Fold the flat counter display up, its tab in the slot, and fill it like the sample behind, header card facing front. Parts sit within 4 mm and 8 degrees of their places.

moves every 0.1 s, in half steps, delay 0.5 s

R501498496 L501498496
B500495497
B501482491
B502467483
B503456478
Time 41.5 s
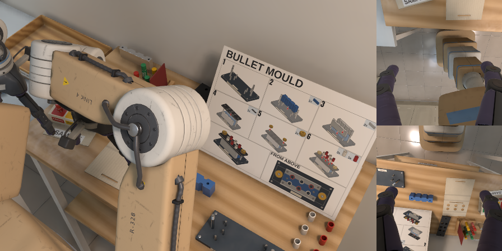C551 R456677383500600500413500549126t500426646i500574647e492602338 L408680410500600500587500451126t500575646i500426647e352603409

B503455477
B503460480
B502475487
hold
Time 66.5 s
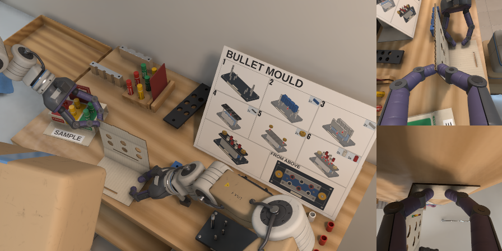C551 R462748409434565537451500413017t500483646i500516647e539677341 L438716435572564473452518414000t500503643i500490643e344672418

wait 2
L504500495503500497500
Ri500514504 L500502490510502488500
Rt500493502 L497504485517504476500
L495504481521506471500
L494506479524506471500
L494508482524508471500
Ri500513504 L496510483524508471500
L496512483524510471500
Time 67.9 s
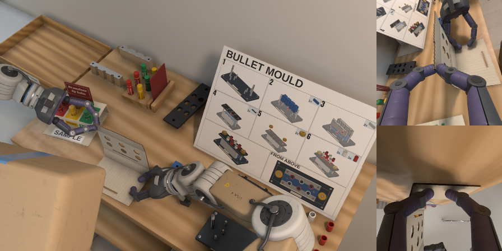C551 R463748409434565537451500413017t500484646i500517647e539677341 L436716432585549481456547423000t500503643i500490643e332677408

Rt500494503 L499514489523512475500
Ri500512505 L499516489526514475500
L499516489527514476500
Ri500512504 L499516489527514476500
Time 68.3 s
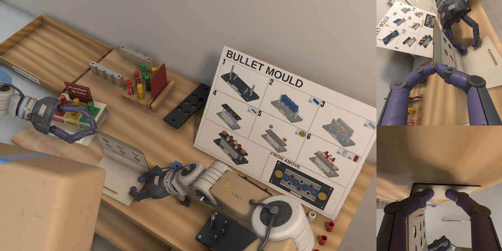C551 R463748409434565537451500413017t500484646i500517647e539677341 L434717429593533483464568436000t500502642i500489644e327678403

L500514490527516476500
Ri500512504 L499514492529516477500
L499514492529516480500t500485491
Rt500493502i500511504 L501514493529516480500
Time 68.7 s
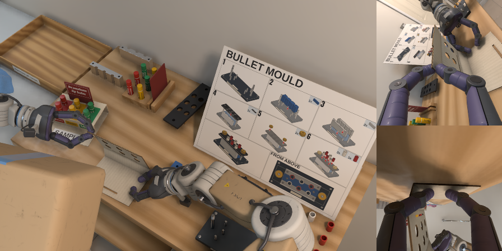C551 R463748409434565538450500413017t500484646i500517647e539677341 L433719427596518479474585454000t500502642i500488644e327680403

L501512493529516480500
L501512493531516481500
L501512493532516483500e528510523
L499512492532516483500
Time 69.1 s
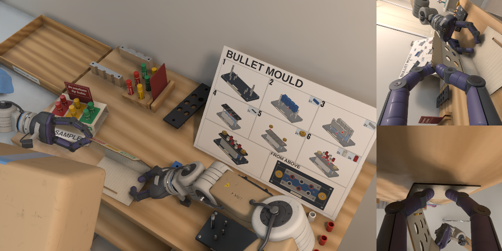C551 R463748409434565538450500413017t500484646i500517647e539677341 L432721425595506471486596474000t500502642i500488644e330683406

L502512491532516483500
Ri500511504 L500512490533518485500
L499512492534516487500
Ri500510503 L501512493534516487500
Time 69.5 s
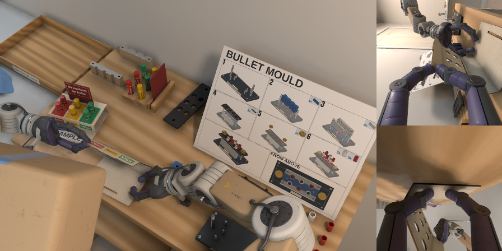C551 R463748409434565538450500413017t500484646i500517647e539677341 L431724424592501461498600497000t500502642i500488644e335686410

L500512490534516487500i500532481
Rt500494501 L500512490536516488500
L501512493536514491500
L501512493536514491500
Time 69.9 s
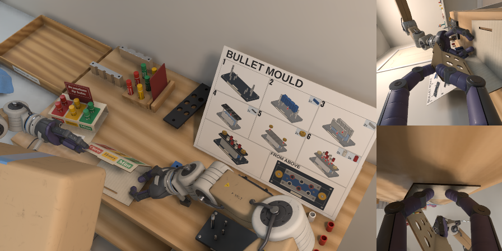C551 R463748409434565537450500413017t500484646i500517647e539677341 L430727422587500451511598519000t500502642i500488644e339688414

Rt500494502 L501512493538514492500
L501512493538514492500e512474510
Ri500509504 L501512493538512492500t500485491i500533479e506476505
Rt500494503 L501512493539512493500e504476501
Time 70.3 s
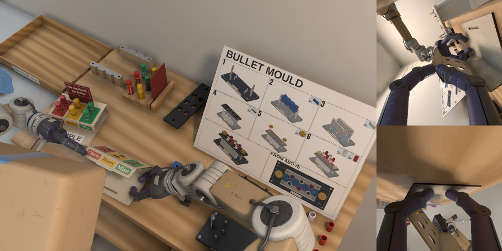C551 R463748409434565538450500413017t500484646i500517647e539677341 L429729421581505442523589540000t500502642i500488644e343686417

L501512493539512493500e504476501
L501512493541510495500e500480497
Rt500494503 L501512493541508495500e494484492
L501512493539508496500e491488495
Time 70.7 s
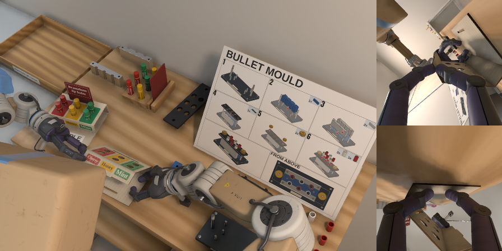C551 R462748409434565537451500413017t500483645i500517646e539677341 L428732419577515437533574559000t500502643i500488644e345681419

L501512493539508496500e487494494
Ri500508504 L501512493541506497500e482496488
L502512494541506497500e480504486
L502512494541504497500e476506485
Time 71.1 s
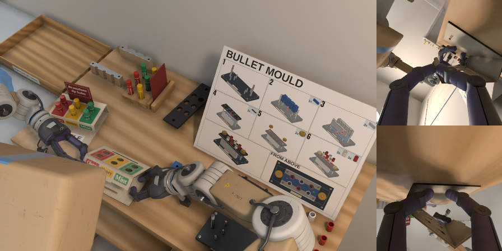C551 R463748409434565537450500413017t500484645i500517646e539677341 L428736418573528438542553574000t500503643i500488644e345677419

Ri500508504 L501514496541504497500e477508481
L501514496542502496500e475504477
Ri500508504 L502514494539500496500
L501512496539500496500
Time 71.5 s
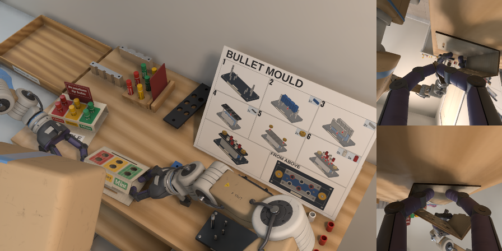C551 R463748409434565538450500413017t500484646i500517647e539677341 L427739417572544446547527584000t500503643i500489644e341676416

L503512497537498496500
Ri500508503 L503506497525498497500
hold
hold
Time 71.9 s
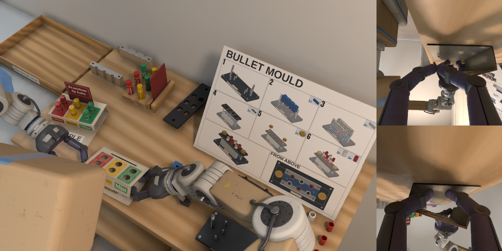C551 R463748409434565538450500413017t500484646i500517647e539677341 L427743417572555457549503587000t500503643i500489644e336677413

Rt500495502 L501504498508500496500
L501508498516500493500
Ri500507503 L501506498514500493500
hold
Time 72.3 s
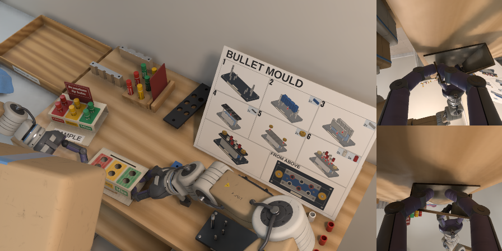C551 R463748409434565537451500413017t500483646i500516647e539677341 L427745417574561472548481586000t500504643i500489644e332678408

hold
L501500498
Rt500494501 L503502497503500500500
L501504496507500498500
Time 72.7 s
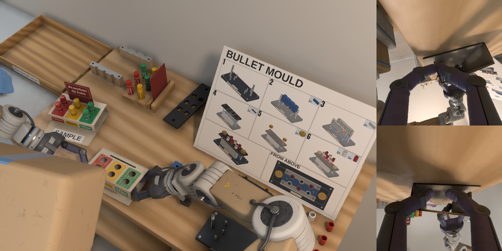C551 R463748409434565537451500413017t500484646i500517647e539677341 L427746417575561475548475584000t500503643i500489644e331679407

L501506496508500496500
Ri500507503 L501508498497498503500
L501506498484500510500
Rt500496502 L503506500475500515500
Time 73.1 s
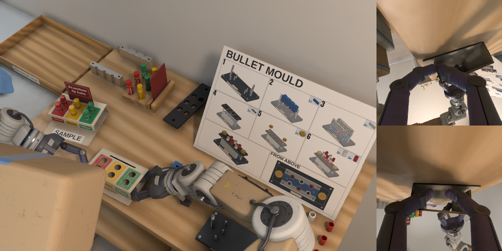C551 R463748409434565537451500413017t500484646i500517647e539677341 L427747417576560477548472583000t500503643i500489644e330679406

L503504500472500518500
Ri500508503 L503502500481500513500
L501502498492500506500
hold
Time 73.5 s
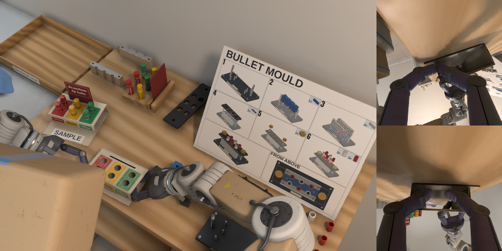C551 R462748408434565537451500413017t500483646i500516647e539677341 L427748417576560475548475584000t500504643i500490643e331679407

hold
R502524494t500493502i500509503 L501500498t500491496i500516492
R501516496i500510502 L501498498t500501500i500501500
R498510496 Lt500502500i500498500
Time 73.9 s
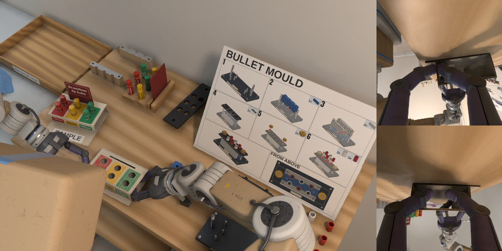C551 R463748409434565538450500413017t500483646i500516647e539677341 L427748417570562466549491586000t500504643i500490643e335678412

R498504496 Lt500503500i500498500
R499500494t500492501i500511502 L500496497
R502496494 L497492497
R508492491 L493492499
R514488486 L489492501
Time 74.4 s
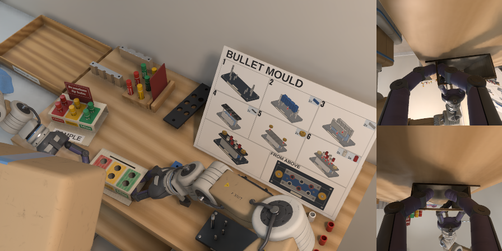C551 R462748409435566537450500413017t500483646i500516647e539677341 L427748417570563466550491586000t500504643i500489644e335678412

R518484484t500501500i500497499 L482486506t500503500i500501500
R520484485t500509497i500485495 L478480508t500507501i500500501
Rt500505499i500492498 L485484506t500508502i500499502
R504496495t500507497i500489496 L494494501t500506502i500498502
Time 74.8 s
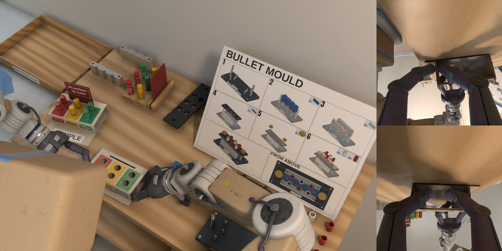C551 R463748409436567537450500413021t500481646i500518647e539676341 L427748417570563466549491586004t500507643i500487644e335678411

Rt500498501i500502501 L500498497500500500500t500504502i500498502
Rt500504499i500494498 Li500498501
R501494496t500496502i500506502 L498494499t500507501i500493501
R510474490 L487478510i500493500
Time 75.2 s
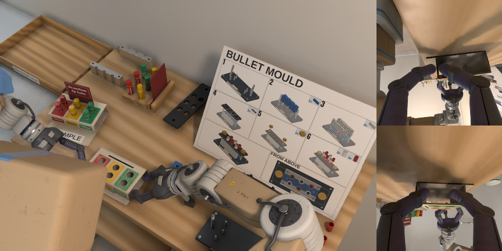C551 R466746406436568537450500413027t500478646i500522647e542674339 L423746419570563466549491587006t500509644i500487644e332678409

R520448485 L478460523502496501500
R524422483t500498500e519444477 L486446545502482507500
R529404480e520434470 L498438568503468515500
R539402475e526438459 L511442581504460521500
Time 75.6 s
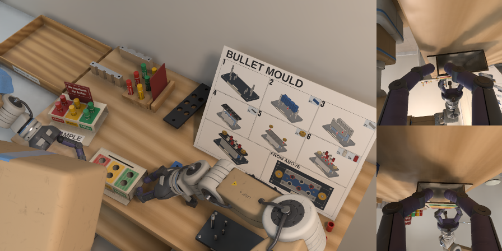C551 R467745406436568536450500413015t500483645i500514645e543673338 L423745419570563466549491587015t500516646i500485646e332678408

R551410467e532444449 L521448587504458521500
R565428455 L527454590502458520500
R577446447 L527458590501458521500
R585462443 L529460591499458520500
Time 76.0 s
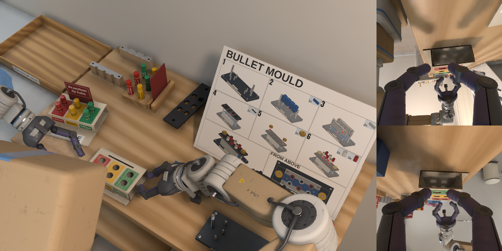C551 R470735404436567537450500413024t500480646i500520647e546666335 L420738425571564471544491589027t500522646i500478647e330677406

R589474439 L532462593496458520500
R590486437 L532466593495458522500
R591492440e529498423 L533470592495456522500
R589494441 L532484591494456521500
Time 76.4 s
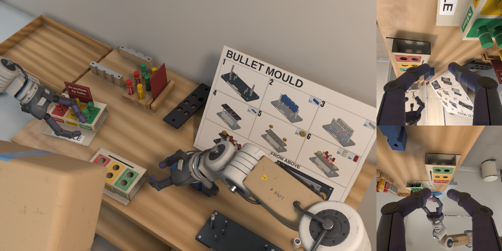C551 R481717397436568537450500414024t500479646i500520647e554653323 L423727445566575493516495599028t500522646i500478646e336671412

R584494442 L531496585492458519500
R566494454 L523514560495470512500
R548490467 L512526533501486506500
R522492482 L500522513
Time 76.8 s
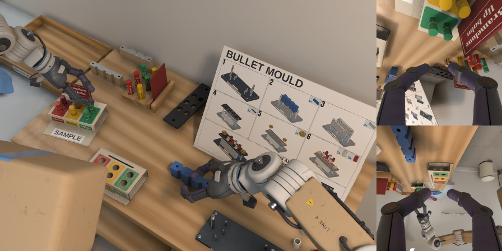C551 R503710383436567537450500414024t500479646i500520647e566651300 L430719470551586510482499598028t500522646i500478646e359659423

hold
hold
L500498497
R500500497
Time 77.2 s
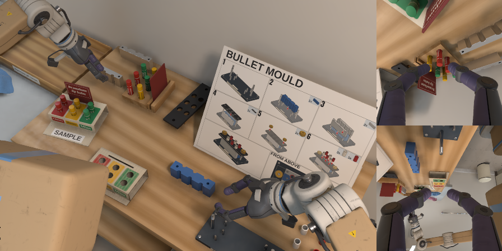C551 R518709374436567537450500413025t500479646i500520647e568652289 L435719485538591516459501591028t500522646i500478646e378656427

hold
hold
R500500497 L498498493
hold
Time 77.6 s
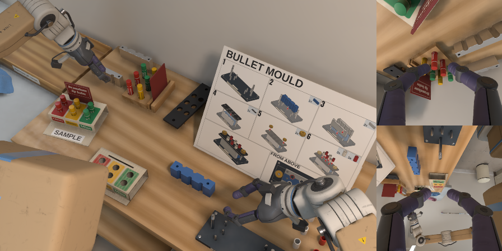C551 R521708372436567537450500413025t500479646i500520647e569652286 L435722487537591518457500590028t500522646i500478646e380657427

hold
hold
B503504495
B510514482
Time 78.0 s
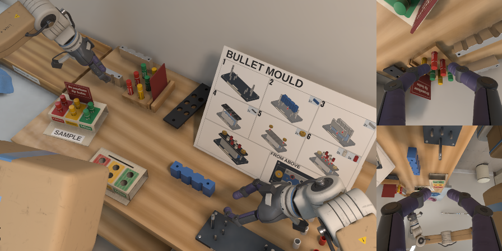C551 R521709372436568536450500413025t500479646i500520647e569652286 L435722487537591518457500590028t500522646i500478646e380657427

B520525466
B527534455
B529537451
L497498500 B524532458
